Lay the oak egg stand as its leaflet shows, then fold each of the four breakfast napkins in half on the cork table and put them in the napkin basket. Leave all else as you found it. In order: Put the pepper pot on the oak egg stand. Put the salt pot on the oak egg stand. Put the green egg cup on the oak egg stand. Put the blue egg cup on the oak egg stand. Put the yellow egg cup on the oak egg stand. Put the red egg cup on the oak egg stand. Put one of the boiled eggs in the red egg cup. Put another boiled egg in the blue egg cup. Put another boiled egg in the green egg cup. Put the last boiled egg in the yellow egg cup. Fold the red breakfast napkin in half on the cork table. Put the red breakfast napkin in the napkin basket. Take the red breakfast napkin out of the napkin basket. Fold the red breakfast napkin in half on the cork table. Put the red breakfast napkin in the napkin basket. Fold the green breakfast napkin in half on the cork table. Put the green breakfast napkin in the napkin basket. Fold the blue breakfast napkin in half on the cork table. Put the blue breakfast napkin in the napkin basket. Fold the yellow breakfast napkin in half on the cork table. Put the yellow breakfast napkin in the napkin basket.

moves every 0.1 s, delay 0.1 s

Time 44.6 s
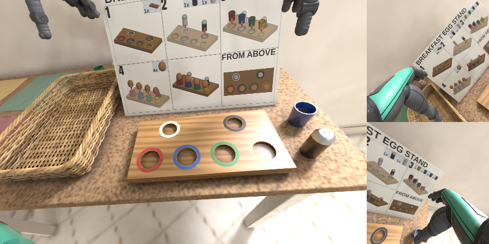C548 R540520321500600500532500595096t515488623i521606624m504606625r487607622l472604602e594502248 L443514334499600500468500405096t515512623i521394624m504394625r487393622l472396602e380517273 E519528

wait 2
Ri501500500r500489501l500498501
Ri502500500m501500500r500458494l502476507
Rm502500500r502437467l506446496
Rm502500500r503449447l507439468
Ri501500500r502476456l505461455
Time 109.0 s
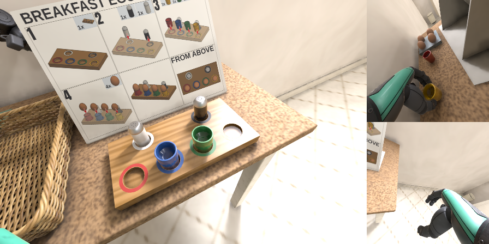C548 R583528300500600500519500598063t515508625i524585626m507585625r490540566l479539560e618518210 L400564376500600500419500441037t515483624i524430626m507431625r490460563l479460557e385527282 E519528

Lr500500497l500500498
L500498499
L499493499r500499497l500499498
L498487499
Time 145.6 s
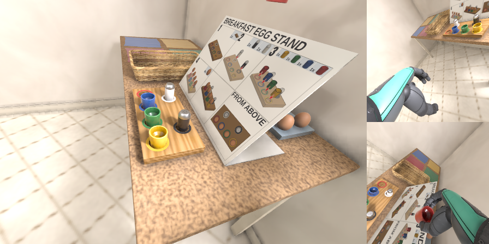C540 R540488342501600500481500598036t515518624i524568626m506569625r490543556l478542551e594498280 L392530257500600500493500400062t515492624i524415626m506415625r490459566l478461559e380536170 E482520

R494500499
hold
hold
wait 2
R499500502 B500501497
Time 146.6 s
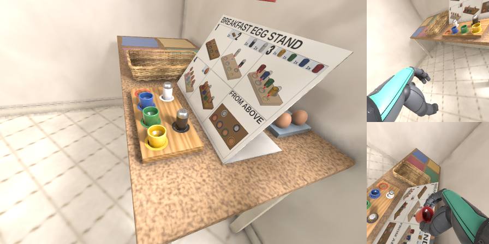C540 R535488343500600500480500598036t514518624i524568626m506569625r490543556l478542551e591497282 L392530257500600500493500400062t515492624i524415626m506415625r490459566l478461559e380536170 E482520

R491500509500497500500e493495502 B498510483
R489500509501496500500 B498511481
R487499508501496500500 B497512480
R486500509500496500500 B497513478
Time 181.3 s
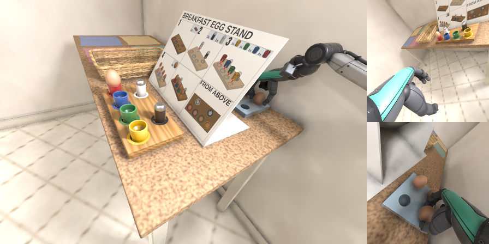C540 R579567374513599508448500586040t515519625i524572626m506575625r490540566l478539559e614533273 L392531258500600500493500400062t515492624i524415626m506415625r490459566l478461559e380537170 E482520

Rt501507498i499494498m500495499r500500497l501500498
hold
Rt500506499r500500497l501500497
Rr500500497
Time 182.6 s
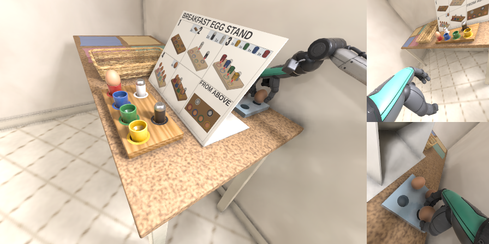C540 R579563374513599508449500586037t515520624i524571625m506574625r490541559l478541554e613533273 L392531258500600500493500400062t515492624i524415626m506415625r490459566l478461559e380537170 E482520

R500485500
R500489500t502508499r500501499e499494502
R500493500l500501499
R500496500t502509499r500501498l500501498
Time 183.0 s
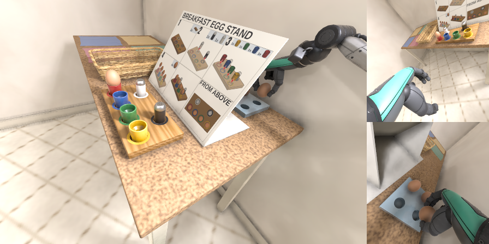C540 R579557374513599508448500586037t515520624i524571625m506574625r490542559l478541554e612531274 L392530258500600500493500400062t515492624i524415626m506415625r490459566l478461559e380537170 E482520

Ri499495499m500497499
Rr499501498
Rt500509498
R500496499
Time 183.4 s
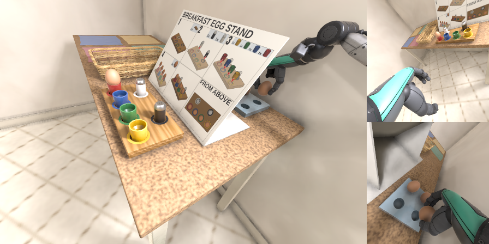C540 R579556374513599508449500586037t516520624i524571625m506574625r490543557l478542552e612530274 L392530257500600500493501400062t515492624i524415626m506415625r490459566l478461559e380537170 E482520

R499488498
R499478498500500501500
R499470497
R498463497499500501500
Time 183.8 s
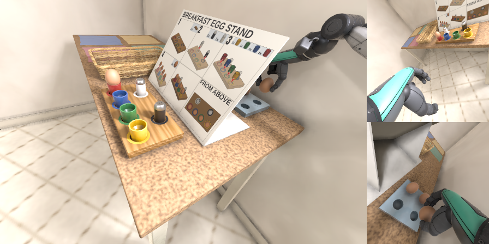C540 R579551374513599508449500586037t515520624i524571625m506574625r489543556l478542552e612529275 L392530257500600500493500400062t515492624i524415626m506415625r490459566l478461559e380537170 E482520

R497457497499500501500
R497453496499500501500
R498452495499500502500
R498452496499500502500e484480511
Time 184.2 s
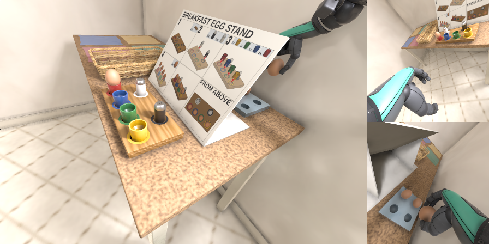C540 R578534372511599507449500586037t515520624i524571625m506574625r489543556l478542552e608525279 L392530257500600500493500400062t515492624i524415626m506415625r490459566l478461559e380537170 E482520

R496452495498500501500e482476511
R493452493498500501500e481475509
R488455491499500502500
R482459488499500502500
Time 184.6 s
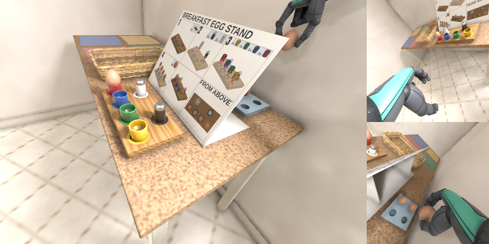C540 R576513370508600504449500586037t515520624i524571625m506574625r489543556l478542552e601515284 L392530258500600500493500400062t515492624i524415626m506415625r490459566l478461559e380537170 E482520

R475464485499499502500
R469470482499498502500
R465476479498498502500
R463481478498498502500
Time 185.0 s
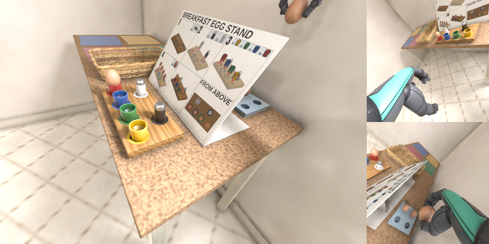C540 R565498364504600503447500585037t515520624i524571625m506574625r489543556l478542552e594508286 L392530258500600500493500400062t515492624i524415626m506415625r490459566l478461559e380537170 E482520

R461486479499498502500
R459489480499499502500e493493501
R457493482498500502500e491492502
R456497484499504502500e490494504
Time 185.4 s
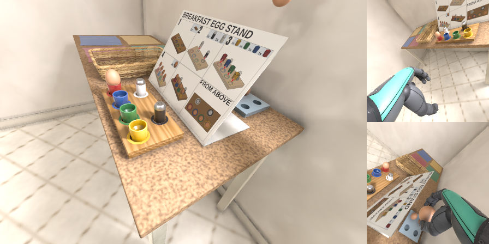C540 R548491355502600501445500584037t515520624i524571625m506574625r489543556l478542552e591505287 L392530258500600500493500400062t515492624i524415626m506415625r490459566l478461559e380537170 E482520

R454502487499509501500t500507499e488496505
R454505489500512500500i499496500m500497500e485495506
R454506490500512500500r500500501e482493506
R454508491500512500500t501508499i499495499e480493506
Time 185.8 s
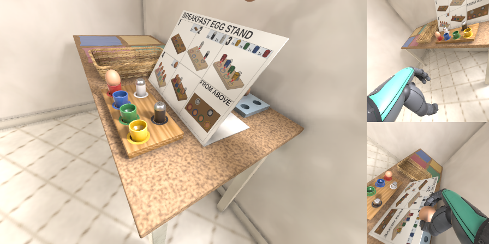C540 R528491349500600500455500589037t515520624i524571625m506574625r489543556l478542552e585502289 L392530258500600500493500400062t515492624i524415626m506415625r490459566l478461559e380537170 E482520

R454508491500511500500t501509499i499494499m500496499r501500500e477492506
R455509492500511500500r500500499e474492506
R455511492500512500500e472492505
R455513494500512500500t500507499i500495499m500497499
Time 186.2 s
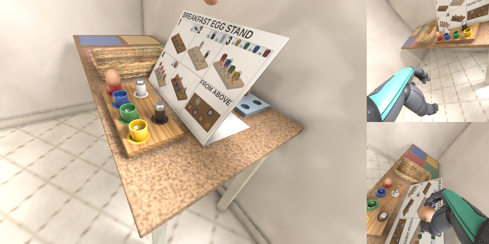C540 R508495345500600500471500596037t515520624i524571626m506574625r490543557l478542552e575499292 L392530258500600500493500400062t515492624i524415626m506415625r490459566l478461559e380537170 E482520

R456517496501512500500i500496499
R458521498501511499500t500506499m500498499r500500501
R460525499500509497500l501500501
R462528502500508496500t501506499
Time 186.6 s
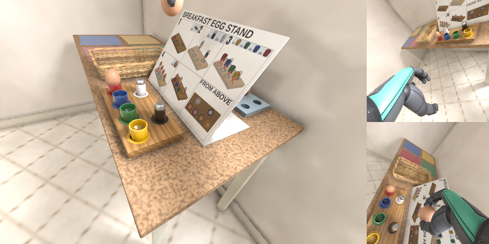C540 R489502344501600500488500599037t515520624i524571625m506574625r490543556l478542551e561497294 L392530257500600500493500400062t515492624i524415626m506415625r490459566l478461559e380537170 E482520

R464531504501507496500r500499501l501499501
R467533505501507496500e467505501
R468534506500507496500t501508499m500497499e466507499
R469535506500507496500t501509498i499495499r500501499e463509498
